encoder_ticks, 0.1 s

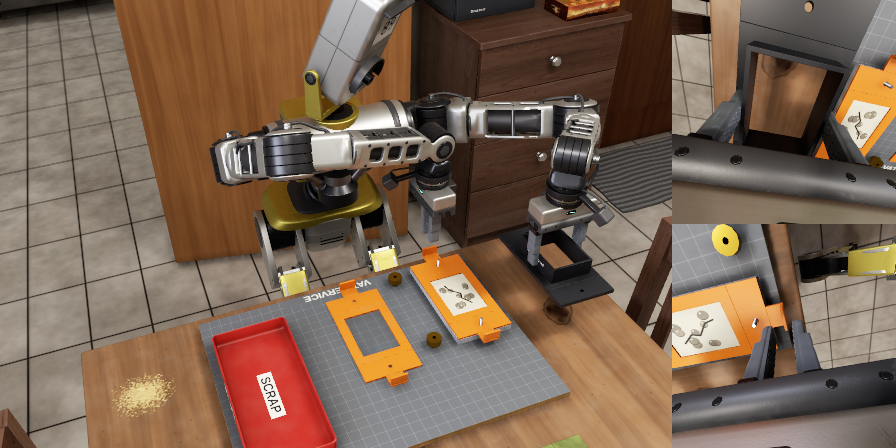R joints 120 -8 -97 97 -61 77 9, 271 122 90, 0 0 -100, -100 -3 0, 20. L joints 103 54 -84 94 99 -106 42, 456 287 130, -1 0 -100, 2 -100 0, 79. Torso joints 220. Base. Camera 1303 -369 968, -77 22 -60, 31 95 -5
3411,1952,949,3153,1350,2920,2150,20,3217,2666,1091,3113,3173,842,2525,79,220,0,0,2048

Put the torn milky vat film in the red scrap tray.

3401,1948,935,3160,1337,2905,2155,20,3218,2665,1092,3112,3173,841,2525,69,220,0,0,2048
